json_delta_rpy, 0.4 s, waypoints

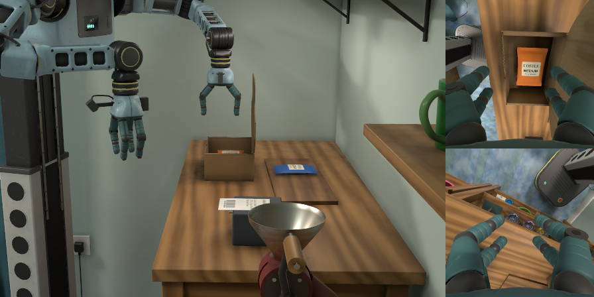R 329 -272 176, 0 -1 -100, -67 74 0, 41, tips 19 -29 131, 19 28 131, -19 28 131, -19 -28 131. L 406 237 185, -1 1 -100, 96 28 -1, 85, tips 19 50 131, 19 -50 131, -19 -50 131, -19 51 132. Base. Camera 921 -1506 524, -27 93 -25, 96 28 0

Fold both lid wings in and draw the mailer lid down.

{"right": {"position": {"x": -0.4, "y": -0.2, "z": 0.0}, "rotation": {"roll": 0.1, "pitch": 0.0, "yaw": 0.0}, "grip": 0.37, "thumb": {"thumb_x": 0.0, "thumb_y": 0.4, "thumb_z": -0.1}, "index": {"index_x": 0.0, "index_y": 0.4, "index_z": 0.1}, "middle": {"middle_x": 0.0, "middle_y": 0.4, "middle_z": 0.1}, "ring": {"ring_x": 0.0, "ring_y": -0.4, "ring_z": 0.1}}, "left": {"position": {"x": 36.0, "y": -49.8, "z": 0.6}, "rotation": {"roll": -0.4, "pitch": -0.2, "yaw": -5.0}, "thumb": {"thumb_x": 0.0, "thumb_y": 0.1, "thumb_z": 0.0}, "index": {"index_x": 0.0, "index_y": 0.0, "index_z": -0.1}, "middle": {"middle_x": 0.0, "middle_y": -0.1, "middle_z": -0.1}, "ring": {"ring_x": 0.0, "ring_y": 0.0, "ring_z": -0.1}}, "base": {"forward": -15.0, "left": 10.5, "turn_left": 4.0}}
